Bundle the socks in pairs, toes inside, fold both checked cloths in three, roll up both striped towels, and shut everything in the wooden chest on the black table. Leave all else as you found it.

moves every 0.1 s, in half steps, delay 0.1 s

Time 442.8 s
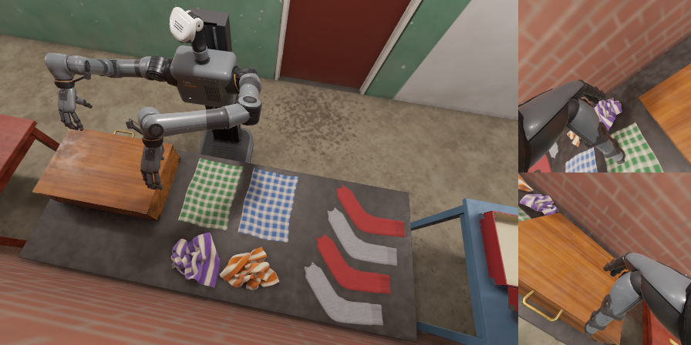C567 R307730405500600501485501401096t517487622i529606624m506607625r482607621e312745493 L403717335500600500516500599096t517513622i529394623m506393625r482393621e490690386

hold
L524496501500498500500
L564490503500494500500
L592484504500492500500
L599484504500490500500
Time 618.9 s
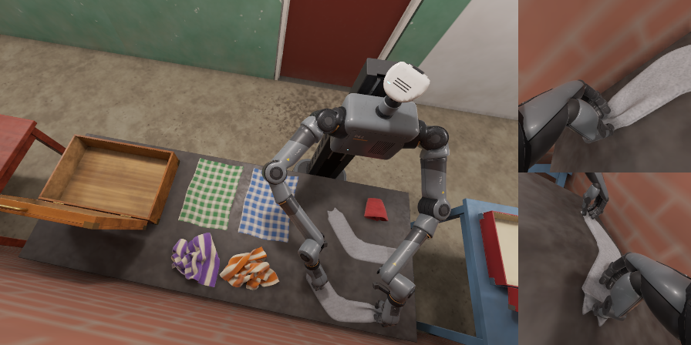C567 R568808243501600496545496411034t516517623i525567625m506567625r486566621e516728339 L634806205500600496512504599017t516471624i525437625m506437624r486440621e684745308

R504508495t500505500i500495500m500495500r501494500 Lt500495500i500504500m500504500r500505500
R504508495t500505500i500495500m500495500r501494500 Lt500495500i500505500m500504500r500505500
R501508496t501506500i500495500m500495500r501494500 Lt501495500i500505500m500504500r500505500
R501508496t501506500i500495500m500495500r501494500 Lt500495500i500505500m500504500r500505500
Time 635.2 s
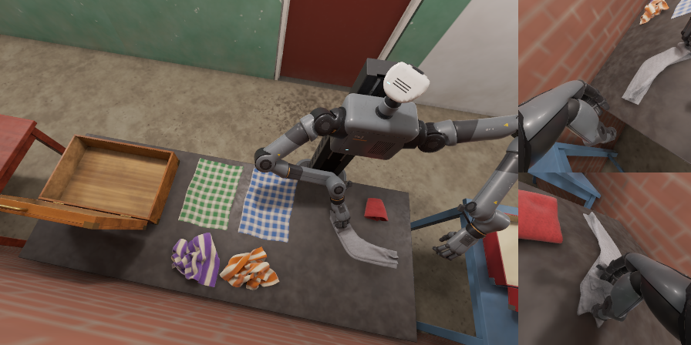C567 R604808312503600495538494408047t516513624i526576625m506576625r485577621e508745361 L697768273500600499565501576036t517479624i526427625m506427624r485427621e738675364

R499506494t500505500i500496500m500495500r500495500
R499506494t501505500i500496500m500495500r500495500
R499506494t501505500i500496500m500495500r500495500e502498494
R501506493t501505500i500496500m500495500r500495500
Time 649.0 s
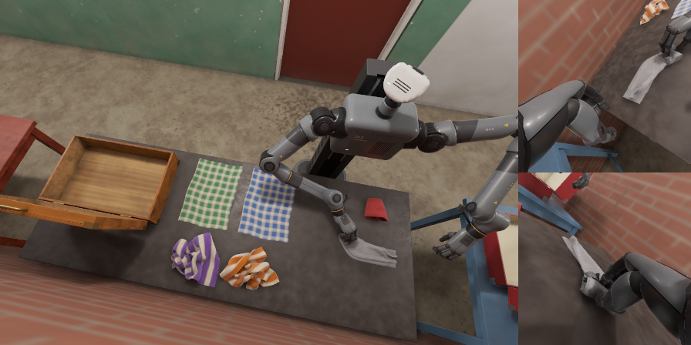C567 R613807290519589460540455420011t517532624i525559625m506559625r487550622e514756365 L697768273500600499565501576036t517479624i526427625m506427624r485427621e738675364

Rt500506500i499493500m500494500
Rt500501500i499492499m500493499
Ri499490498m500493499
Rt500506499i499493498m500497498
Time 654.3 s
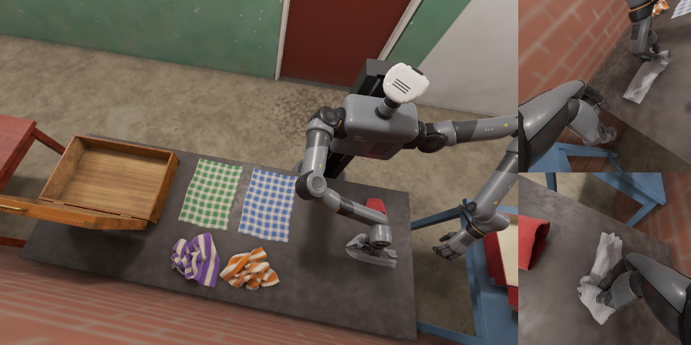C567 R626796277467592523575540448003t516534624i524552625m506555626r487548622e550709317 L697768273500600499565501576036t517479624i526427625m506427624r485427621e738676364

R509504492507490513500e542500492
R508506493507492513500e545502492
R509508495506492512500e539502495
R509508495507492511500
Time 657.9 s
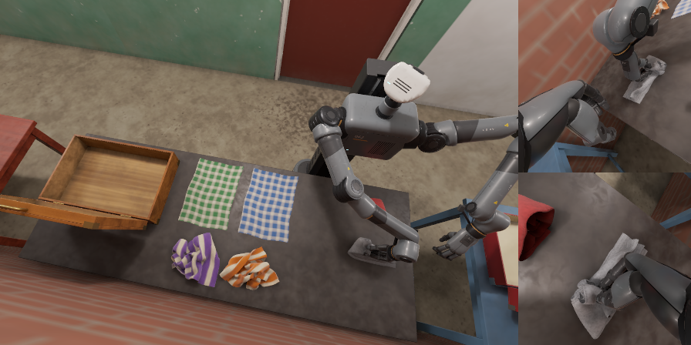C567 R636804272436574521570567476004t516534624i524553626m506556625r487550621e586720319 L697768273500600499565501576036t517479624i526427625m506427624r485427621e738675364

Rt501490499i502516499m500512499r499512500
Rt501488500i501515498m500511500r499509500
Ri501510500m500506500
Rt500498500i500502500m500505500
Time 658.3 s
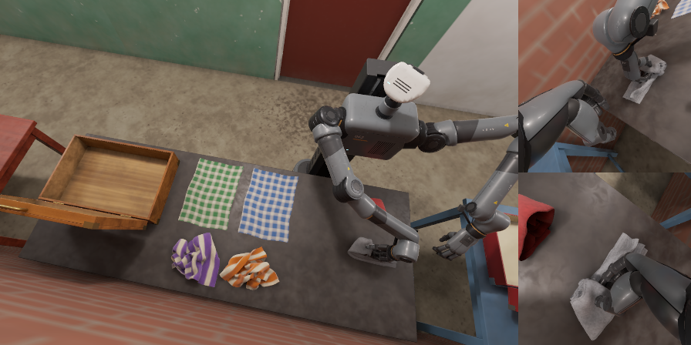C567 R636803272436574521570567476027t517525623i526569624m506567624r486566621e586720319 L697768273500600499565501576036t517479624i526427625m506427624r485427621e738675364

Ri500498501m500503501
Rt500506500i500501501m500501501r500498500
Rt500511498i500499499m500499500
Rt501516496i500495498m500497499
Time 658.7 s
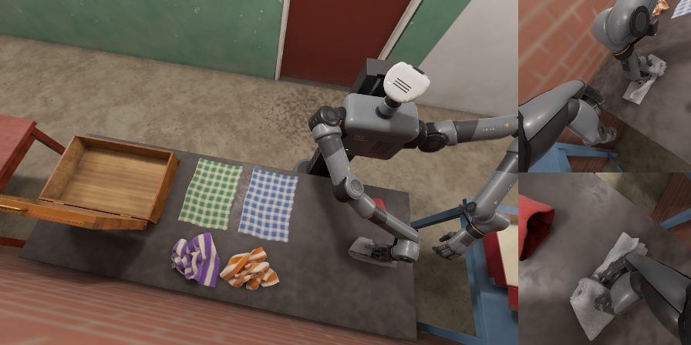C567 R636803272436574521570567476024t517529623i526570625m506568624r486566621e586720319 L697768273500600499565501576036t517479624i526427625m506427624r485427621e738675364

Rt501512497r500499500
Rt500505499i500498500m500499500
Rt500498501i500501501r500499500
Rt499496502i500502501m500500501r500498500
R504496498500500497500t500496502
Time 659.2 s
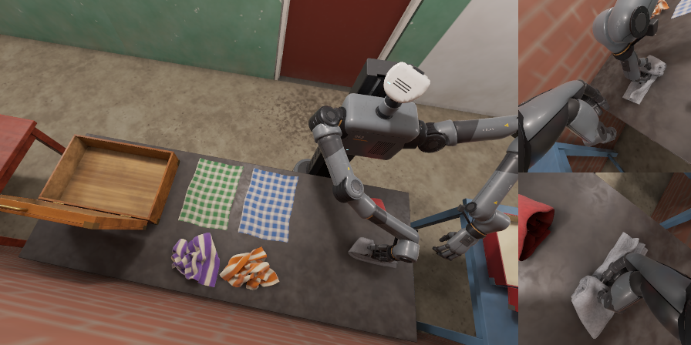C567 R636804272436574521570567476012t518537621i525567624m506566623r486565621e586720319 L697768273500600499565501576036t517479624i526427625m506427624r485427621e738675364

R511488496498500493500t500496501i500501500r500498500e490504497
R515484494496500492500t500498501e487506497
R515484494496500492500r500498500e488504498
R511480496496500486500t500499500e472496493
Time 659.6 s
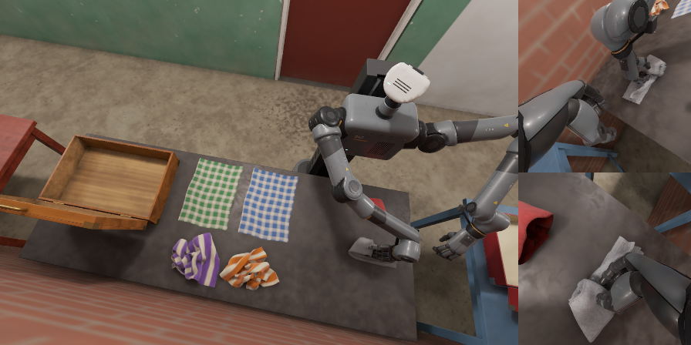C567 R639801271440577520573563475017t517533623i525568624m506565624r486563621e584721318 L697768273500600499565501576036t517479624i526427625m506427624r485427621e738675364

R504476498495500481500t500492501i500500501m500503501r499506500
R498474499492500478500
R498472499492500478500
R500472500493500477500
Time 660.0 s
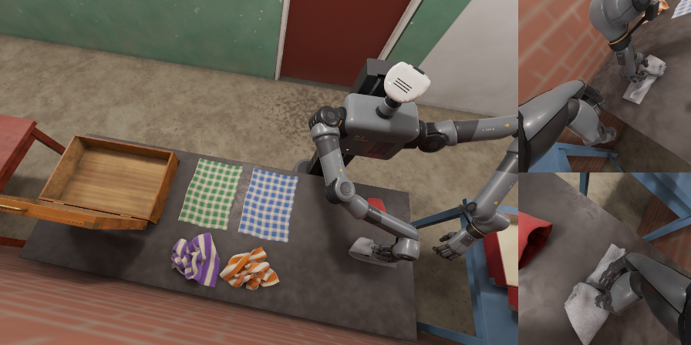C567 R640797270451586516581551473025t517527624i525568625m506568625r486568621e572718316 L697768273500600500565501576036t517479624i526427625m506427624r485427621e738675364

R500472500491502475500
R492476501491502475500
R481482505491504475500
R474488507491506475500
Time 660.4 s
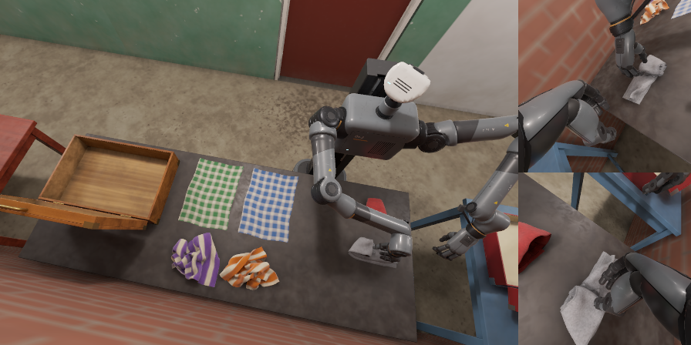C567 R640792270468594510589534469026t517526624i525568625m506568625r485569621e557717317 L697768273500600500565501576036t517479624i526427625m506427624r485427621e738675364

R473490509492506478500
R474488507492506478500e432500518
R475488509490506477500
R474488510491506475500
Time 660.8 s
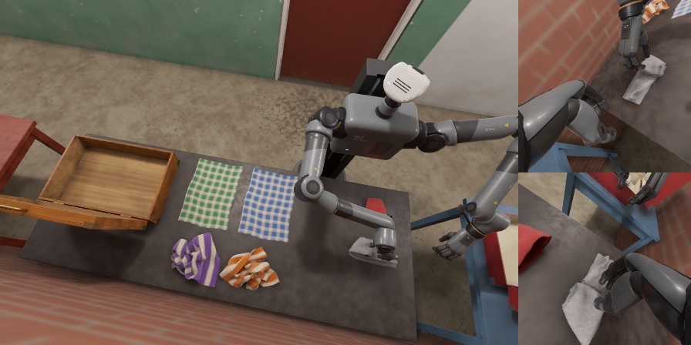C567 R635789272485599505592516463026t517525624i525568625m506568625r485569621e542718320 L697768273500600500565501576036t517479624i526427625m506427624r485427621e738675364

R473490509491504475500
R474490507492504478500
R473490509492506478500
R481492508494504482500
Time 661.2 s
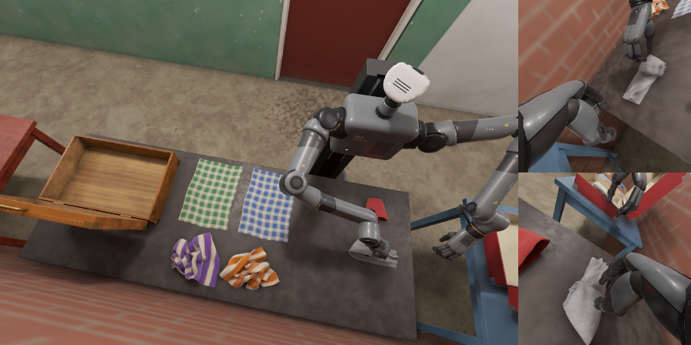C567 R630787274502600498591497460026t517525624i525568625m506568625r485569621e529722327 L697768273500600499565501576036t517479624i526427625m506427624r485427621e738675364

hold
hold
R501500498
Rt500501500m500499500r500499500
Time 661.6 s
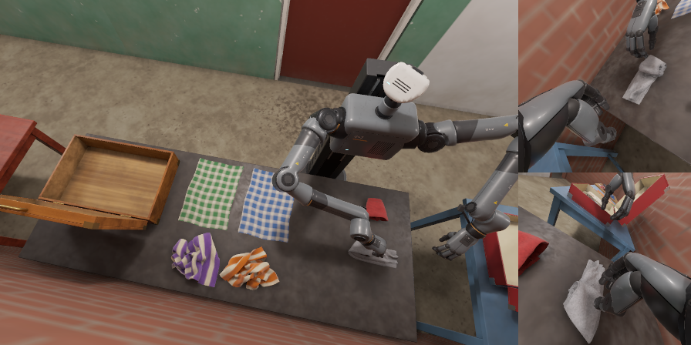C567 R628786274508600496591491459026t517525624i525568625m506568625r485569621e527723329 L697768273500600499565501576036t517479624i526427625m506427624r485427621e738675364

R494506501497506498500t500495500i500505500m500505500r500504500
R485516503495512493500t500490500i501511500m500510500r499510500
R479524507493516489500t500489500m500510500r499510500
R478524505494516488500
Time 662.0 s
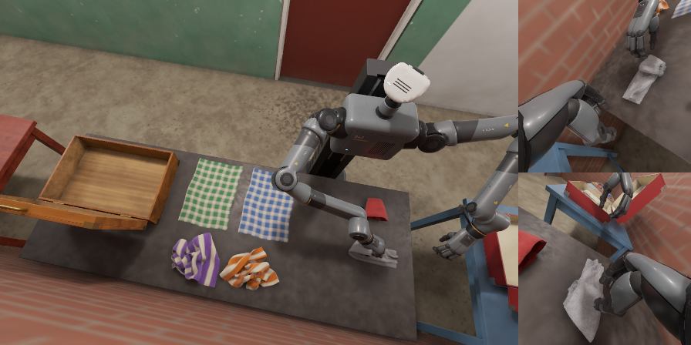C567 R627788275511599494588487454039t517520624i526575625m506575625r485575621e523728333 L697768273500600500565501576036t517479624i526427625m506427624r485427621e738675364

R479524507494516488500
R479524507492516488500
R478526505492516488500
R478526505493516489500
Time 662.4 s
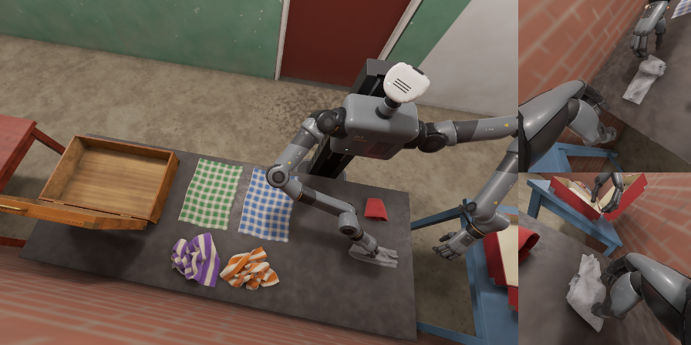C567 R622794276519597487580477445048t517514624i526579625m506579625r485579621e518739342 L697768273500600500565501576036t517479624i526427625m506427624r485427621e738675364

R483520505495512493500
R493508502497506498500
R500502500498502499500
hold
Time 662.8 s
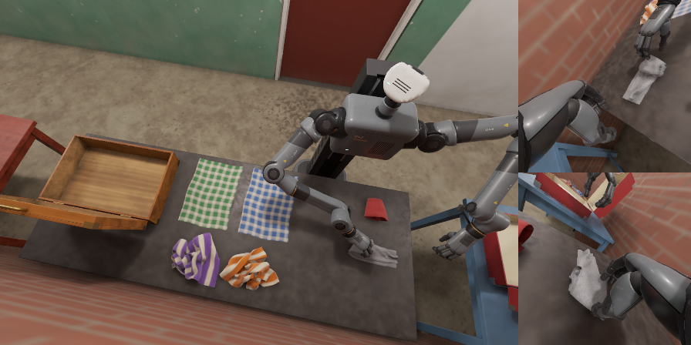C567 R620797277522596482575472440048t517514624i526579625m506579625r485579621e517745348 L697768273500600499565501576036t517479624i526427625m506427624r485427621e738675364

hold
R500504500
R500512500
R500518500
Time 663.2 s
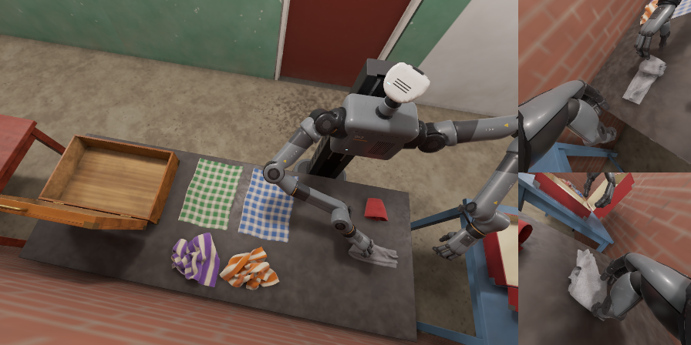C567 R620798276522596482575472440048t517514624i526579625m506579625r485579621e518746348 L697768273500600499565501576036t517479624i526427625m506427624r485427621e738675364

R500518500
R500518500
R500518500
R500518500
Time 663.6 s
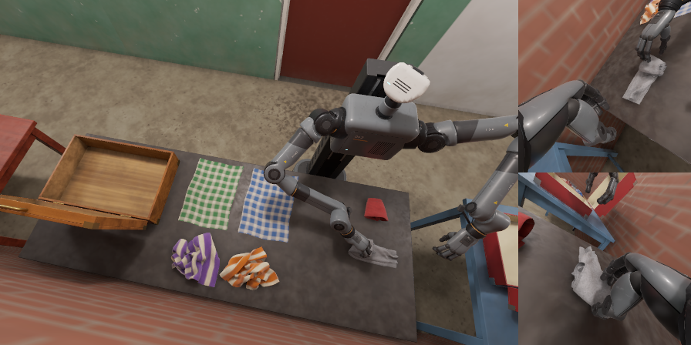C567 R620802277522596482575472440048t517514624i526579625m506579625r485579621e519748349 L697768273500600499565501576036t517479624i526427625m506427624r485427621e738675364

R500518500
R500520500
R500520500
R500512500
